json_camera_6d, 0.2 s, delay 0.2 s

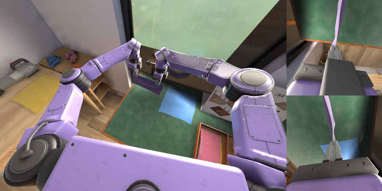R 103 -86 669, 0 54 84, 47 -74 48, 2. L -55 -159 713, 0 53 85, -47 75 -47, 2. Base. Head 10 58. Camera 688, 0 -53 -85
{"right": {"position": [0.103, -0.086, 0.669], "rotation": [-0.882, -0.400, 0.251, 0.472, -0.742, 0.476], "gripper": 0.002}, "left": {"position": [-0.055, -0.159, 0.713], "rotation": [0.881, 0.402, -0.250, -0.473, 0.748, -0.465], "gripper": 0.002}, "base": [0.000, 0.000, 0.000], "head": [0.172, 1.011]}

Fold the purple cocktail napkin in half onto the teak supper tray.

{"right": {"position": [0.104, -0.086, 0.670], "rotation": [-0.882, -0.400, 0.251, 0.472, -0.742, 0.476], "gripper": 0.003}, "left": {"position": [-0.055, -0.158, 0.713], "rotation": [0.881, 0.402, -0.249, -0.473, 0.748, -0.466], "gripper": 0.003}, "base": [0.000, 0.000, -0.097], "head": [0.171, 1.011]}
